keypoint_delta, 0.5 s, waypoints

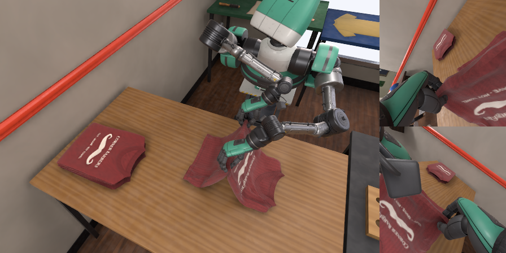R 219 740 675, -5 99 -14, -98 -3 18, 4, tips 16 41 123, 17 61 126, 4 59 125, -13 54 122, -28 55 109. L 126 746 480, -11 95 -30, 96 3 -27, 3, tips 16 -43 122, 21 -61 125, 4 -61 125, -12 -57 122, -28 -58 109. Base. Camera 1746, -2 74 67, 100 3 0

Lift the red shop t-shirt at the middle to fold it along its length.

R504440499493499498502499496t504530484i503478491m501490496r501499500l500500500 L503442499494498499503498497t504475487i499518493m500509496r500501500l500500500 B500500500
